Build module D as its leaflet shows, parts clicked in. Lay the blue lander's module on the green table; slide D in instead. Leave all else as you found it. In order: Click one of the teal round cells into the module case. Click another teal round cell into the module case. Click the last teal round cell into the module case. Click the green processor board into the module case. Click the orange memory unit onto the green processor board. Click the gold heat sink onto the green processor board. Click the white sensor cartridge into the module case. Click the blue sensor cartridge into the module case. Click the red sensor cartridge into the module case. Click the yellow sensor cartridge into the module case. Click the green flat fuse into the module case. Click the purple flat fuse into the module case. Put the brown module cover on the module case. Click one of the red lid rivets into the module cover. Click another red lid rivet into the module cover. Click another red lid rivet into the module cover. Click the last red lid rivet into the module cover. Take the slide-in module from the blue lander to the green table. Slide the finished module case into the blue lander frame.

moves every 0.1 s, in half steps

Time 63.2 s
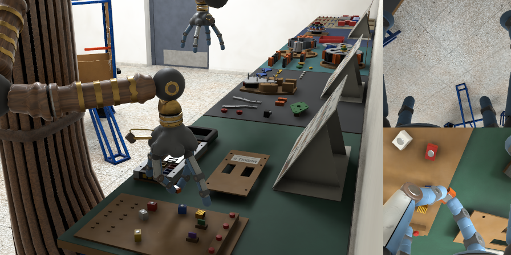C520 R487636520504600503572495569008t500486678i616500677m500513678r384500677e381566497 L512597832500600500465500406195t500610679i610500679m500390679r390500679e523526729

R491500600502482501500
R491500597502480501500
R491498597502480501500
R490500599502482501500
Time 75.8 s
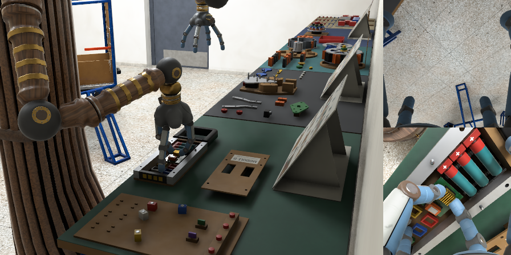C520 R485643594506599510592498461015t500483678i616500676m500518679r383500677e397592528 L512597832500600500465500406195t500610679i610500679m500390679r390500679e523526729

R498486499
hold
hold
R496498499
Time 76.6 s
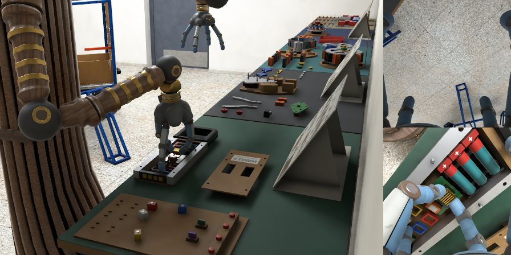C520 R485642594506599510592498461015t500483678i616500677m500518679r384500677e397592528 L512597832500600500465500406195t500610679i610500679m500390679r390500679e523526729

R497508501
R496508499504500498500
R497506498
hold
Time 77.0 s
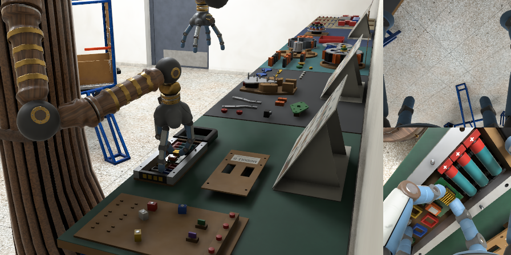C520 R485643594506599510592498461015t500483678i616500677m500518679r383501677e396592528 L512597832500600500465500406195t500610679i610500679m500390679r390500679e523526729

hold
R498502499
R498500499
R498494499
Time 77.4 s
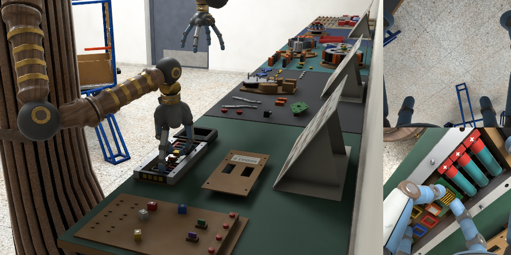C520 R485643594506599510592498461015t500483678i616500677m500518679r383501677e396592528 L512597832500600500465500406195t500610679i610500679m500390679r390500679e523526729

R497486501
hold
R497496498
hold
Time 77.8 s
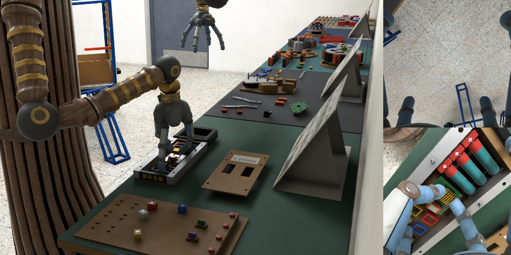C520 R485641594507599511592498461015t500483678i616500677m500518679r384500677e396592528 L512597832500600500465500406195t500610679i610500679m500390679r390500679e523526729

R498498499
hold
R498502499497500501500
R498506499
R498510499
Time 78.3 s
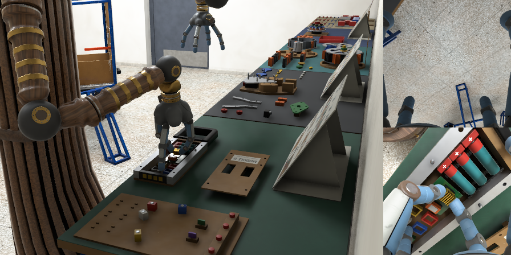C520 R485642594506599510592498461015t500483678i616500677m500518679r384500677e397592528 L512597832500600500465500406195t500610679i610500679m500390679r390500679e523526729

R497510498503500499500
R497506498504500498500
hold
hold
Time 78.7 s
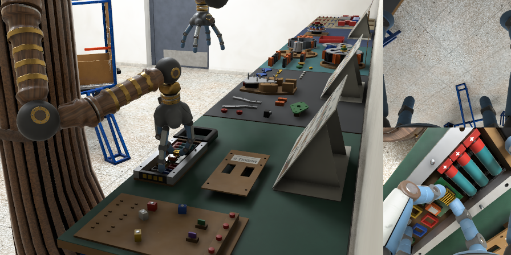C520 R485643594507599510592498461015t500483678i616500677m500518679r383501677e396592528 L512597832500600500465500406195t500610679i610500679m500390679r390500679e523526729

hold
R498494499
R497486501
R498488499
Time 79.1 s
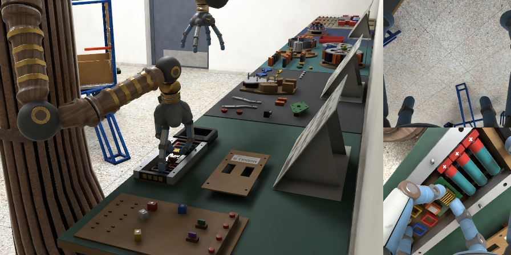C520 R485642594507599510592498461015t500483678i616500677m500518679r384500677e396592528 L512597832500600500465500406195t500610679i610500679m500390679r390500679e523526729

hold
hold
hold
R497500501497500501500
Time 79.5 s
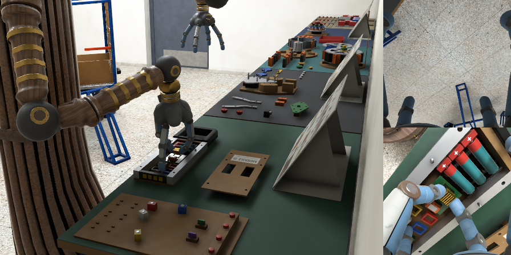C520 R485641594507599511592498461015t500483678i616500677m500518679r384500677e396592528 L512597832500600500465500406195t500610679i610500679m500390679r390500679e523526729

R496502499496500502500
R497506498
R497508498
R497508498501500498500
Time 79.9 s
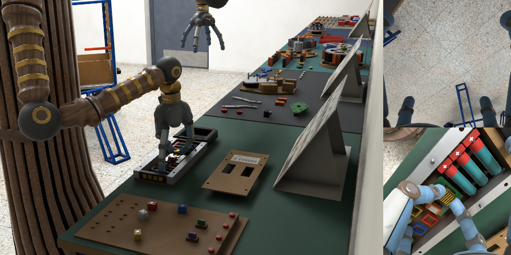C520 R485642594506599510592498461015t500483678i616500677m500518679r384500677e397592528 L512597832500600500465500406195t500610679i610500679m500390679r390500679e523526729

R498506499504500498500
hold
hold
hold
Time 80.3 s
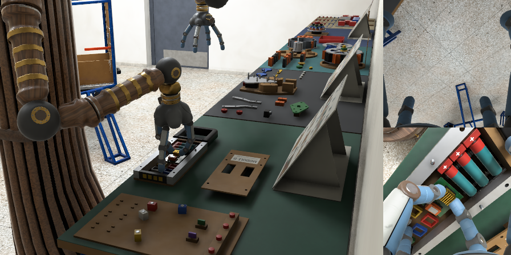C520 R485643594506599510592498461015t500483678i616500677m500518679r383501677e396593528 L512597832500600500465500406195t500610679i610500679m500390679r390500679e523526729

hold
R497494501
R497486501
R498488499
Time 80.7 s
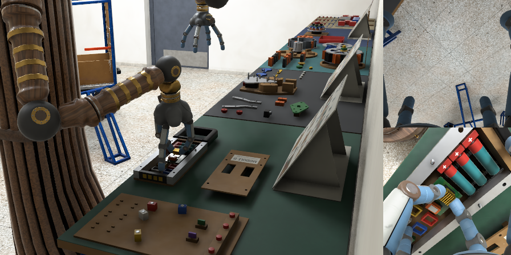C520 R485641594507599511592498461015t500483678i616500677m500518679r384500677e396593528 L512597832500600500465500406195t500610679i610500679m500390679r390500679e523526729

hold
hold
hold
R496500499497500501500
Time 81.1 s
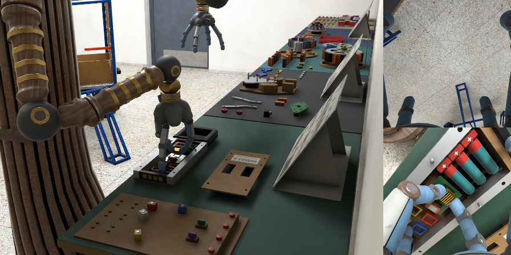C520 R485641594507599511592498461015t500483678i616500677m500518679r384500677e396593528 L512597832500600500465500406195t500610679i610500679m500390679r390500679e523526729

R496502499
R498506499497500501500
R498508499500500500500
R497508498503500499500
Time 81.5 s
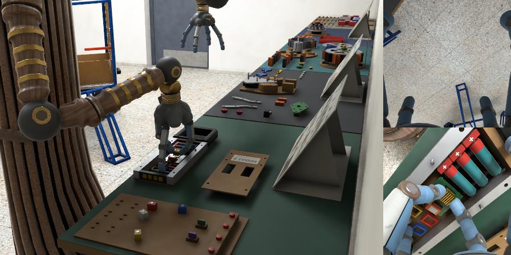C520 R485643594506599510592498461015t500483678i616500677m500518679r384500677e396593528 L512597832500600500465500406195t500610679i610500679m500390679r390500679e523526729

R497506498504500498500
hold
hold
hold
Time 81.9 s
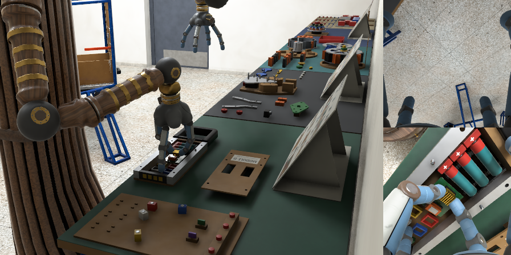C520 R485643594507599510592498461015t500483678i616500677m500518679r383501677e396593528 L512597832500600500465500406195t500610679i610500679m500390679r390500679e523526729

R498494499
R497486501
R496488499
hold
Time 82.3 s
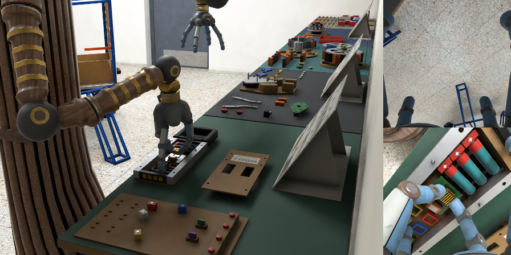C520 R484641594507599511592498461015t500483678i616500677m500518679r384500677e396593528 L512597832500600500465500406195t500610679i610500679m500390679r390500679e523526729

R498498499
hold
hold
hold
R498502499497500501500
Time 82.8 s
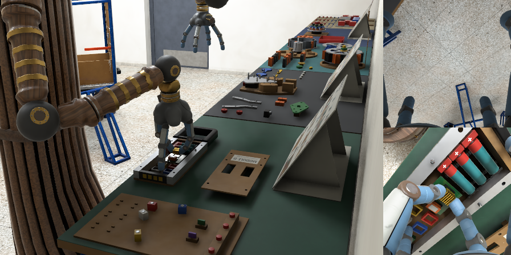C520 R485641594507599511592498461015t500483678i616500677m500518679r384500677e396593528 L512597832500600500465500406195t500610679i610500679m500390679r390500679e523526729

R498504499496500502500
R498504499
R497506498
R496508499504500498500
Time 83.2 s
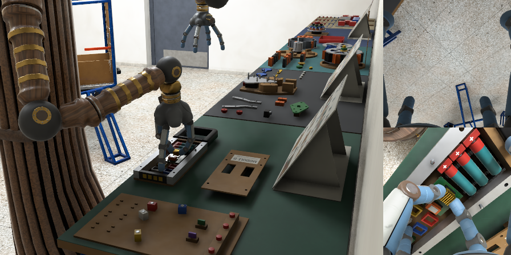C520 R485643594506599510592498461015t500483678i616500677m500518679r384500677e397593529 L512597832500600500465500406195t500610679i610500679m500390679r390500679e523526729

R496508499
Re499496494
hold
hold
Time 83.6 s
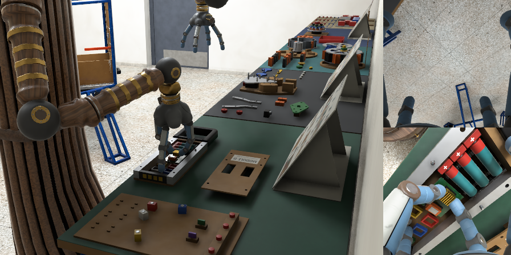C520 R485643594506599510592498461015t500483678i616500677m500518679r383501677e396592528 L512597832500600500465500406195t500610679i610500679m500390679r390500679e523526729

hold
R498500499500500500500
hold
hold
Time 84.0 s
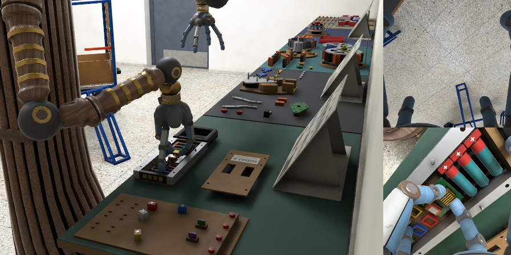C520 R485643594506599509592498462015t500483678i616500676m500518679r384501677e397592528 L512597832500600500465500406195t500610679i610500679m500390679r390500679e523526729

hold
R498498499500500500500
hold
hold
hold
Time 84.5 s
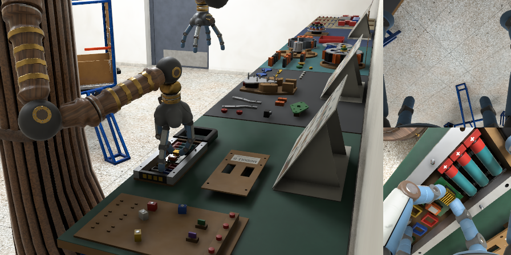C520 R485643594506599509592498462015t500483678i616500676m500518679r384500677e397592528 L512597832500600500465500406195t500610679i610500679m500390679r390500679e523526729

Rt500506497m499491496
Rt500503499m500496498
Rt500499500m501500500
Rm500501500
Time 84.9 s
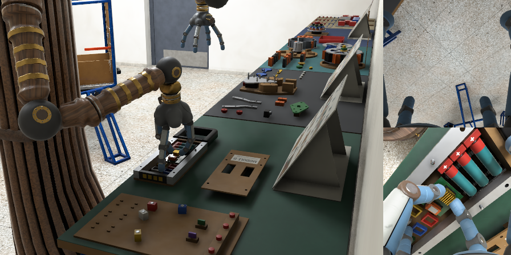C520 R485643594506599509592498462017t500482679i616500676m500519679r384500677e397592528 L512597832500600500465500406195t500610679i610500679m500390679r390500679e523526729

Rt500498500m500502500
Rt500498499m500502499
Rt500498500m500502500
Rm500502500
Rt500499500
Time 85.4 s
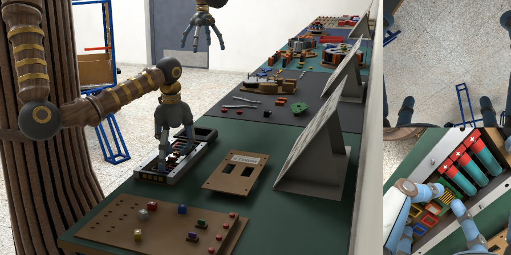C520 R485643594506599509592498462023t500479679i616500676m500522679r384500677e397592528 L512597832500600500465500406195t500610679i610500679m500390679r390500679e523526729

hold
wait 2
R496494499
R497488501t500502501i530500481m500497500r470500480
R498482499498502503500t500504501m500495500
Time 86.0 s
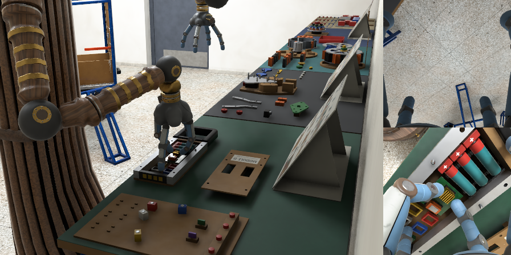C520 R485642594506599509592498462023t500479678i617500676m500522679r383500677e397592528 L512597832500600500465500406195t500610679i610500679m500390679r390500679e523526729

R498482499494502506500m500495500r476500483
R499490502492500504500t500505500m500494500e534490499
R498496499492498504500t500506500m500494500e537482488
Rt500506500m500494500e527482484
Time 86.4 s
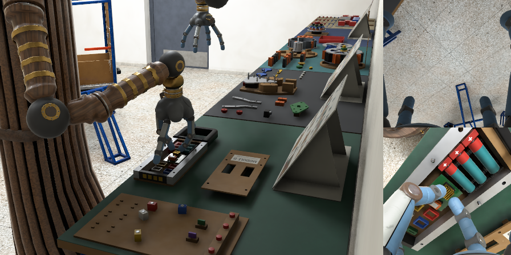C520 R485639594503600505592499461012t500484679i645500658m500516679r354500658e403590527 L512597832500600500465500406195t500610679i610500679m500390679r390500679e523526729

R498500499t500506499m500494499e517486485
Rt500506499m500494499e511490491
R496502499t500505500m500494500
R496506499t500502499i499500501m500496498r501500501
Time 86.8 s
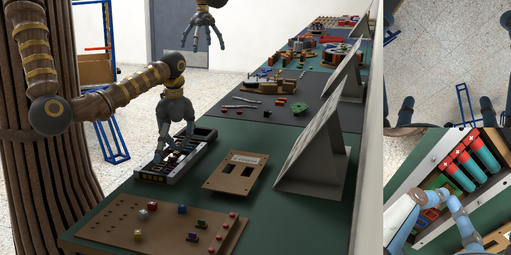C520 R485640594502600504592500462000t500492679i646500658m500510680r354500658e405588525 L512597832500600500465500406195t500610679i610500679m500390679r390500679e523526729

R497512501t500506497i495500504m500490495r505500504
R497514501i492500506r507500506
R498518499t500507497i492500506m500491496r508500506
Ri492500506r508500506
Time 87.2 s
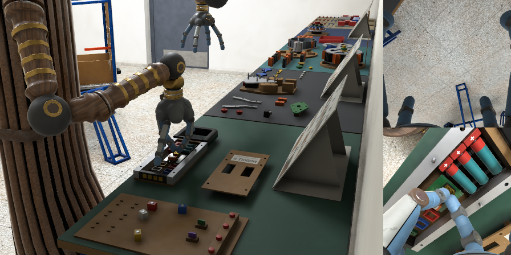C520 R485640594502600504592499462000t500492679i639500663m500508679r360500663e405588525 L512597832500600500465500406195t500610679i610500679m500390679r390500679e523526729

R498518499i494500505r508500506
Ri494500504r508500505
Ri494500504
R498516499
